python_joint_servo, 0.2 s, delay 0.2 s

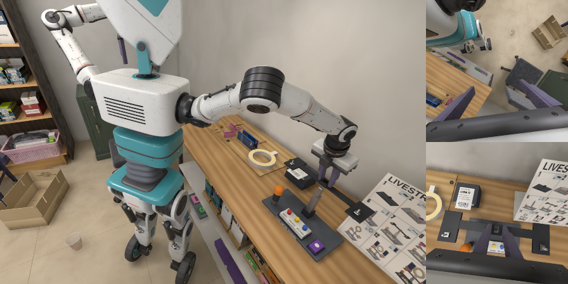R joints 44 141 -84 97 -50 45 -14, 120 -732 228, 26 -22 -94, -64 -77 0, 30. L joints -11 134 45 100 -40 104 -141, 339 282 472, 0 0 -100, 0 100 0, 128. Torso joints 399. Base. Camera -525 -493 720, 78 27 -56, 37 -93 6
right.servo_j([0.773, 2.467, -1.461, 1.685, -0.877, 0.785, -0.243])
right.gripper.move(0.030)
left.servo_j([-0.189, 2.346, 0.785, 1.742, -0.704, 1.813, -2.462])
left.gripper.move(0.128)
torso.move(0.399)
base.move(0.000, 0.000, 0.000)

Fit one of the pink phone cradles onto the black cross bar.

right.servo_j([0.770, 2.466, -1.467, 1.693, -0.880, 0.772, -0.237])
right.gripper.move(0.020)
